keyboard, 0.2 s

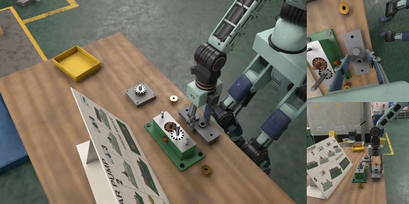R 149 802 628, 0 100 1, 83 0 56, 57. Camera 840, -1 75 67, 100 1 0

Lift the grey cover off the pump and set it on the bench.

> a1 f12 x10
